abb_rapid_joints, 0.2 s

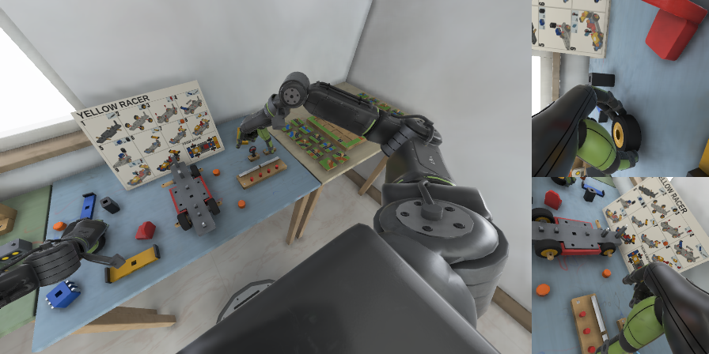R joints 59 63 -51 109 84 -67 -5, 479 -239 184, 1 1 -100, 71 71 1, 70, tips 15 -12 123, 15 103 125, 6 44 74, -10 40 66, -21 39 60. L joints 88 54 -126 106 15 -51 56, 526 316 21, 27 50 -82, -88 48 1, 51, tips 15 -12 124, 23 -77 125, 6 -79 125, -10 -43 56, -22 -41 51. Torso joints 362. Base. Camera 87 -40 584, 53 -33 -78, -53 -85 0
T_ROB_R: MoveAbsJ [59.2,62.7,-51.1,109.1,83.5,-67.1,-4.8], vmax, fine, tool0;
T_ROB_R: g_MoveTo 69.8;
T_ROB_R: Set_thumb [14.8,-11.6,122.9];
T_ROB_R: Set_index [15.2,102.7,124.7];
T_ROB_R: Set_middle [6.3,43.8,74.4];
T_ROB_R: Set_ring [-9.7,40.1,65.6];
T_ROB_R: Set_little [-21.4,39.1,59.7];
T_ROB_L: MoveAbsJ [88.4,54.0,-125.7,106.2,14.9,-50.6,56.2], vmax, fine, tool0;
T_ROB_L: g_MoveTo 50.9;
T_ROB_L: Set_thumb [15.1,-12.0,124.4];
T_ROB_L: Set_index [23.4,-77.3,125.2];
T_ROB_L: Set_middle [6.0,-78.5,125.4];
T_ROB_L: Set_ring [-10.5,-42.6,56.2];
T_ROB_L: Set_little [-21.9,-41.5,51.3];
Set_torso [361.7];
Set_base [0.0,0.0,0.0];

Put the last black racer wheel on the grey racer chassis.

T_ROB_R: g_MoveTo 62.6;
T_ROB_R: Set_thumb [14.8,-5.5,124.9];
T_ROB_R: Set_index [15.2,101.7,124.7];
T_ROB_R: Set_middle [6.3,43.8,74.2];
T_ROB_R: Set_ring [-9.8,40.1,65.2];
T_ROB_R: Set_little [-21.3,39.5,59.0];
T_ROB_L: MoveAbsJ [92.9,54.2,-124.3,106.9,25.5,-50.2,52.5], vmax, fine, tool0;
T_ROB_L: g_MoveTo 36.1;
T_ROB_L: Set_thumb [16.1,-35.1,121.3];
T_ROB_L: Set_index [22.5,-66.6,123.4];
T_ROB_L: Set_middle [5.8,-66.8,122.5];
T_ROB_L: Set_ring [-10.7,-43.0,56.1];
T_ROB_L: Set_little [-21.2,-40.7,52.0];
Set_base [0.0,0.1,0.0];
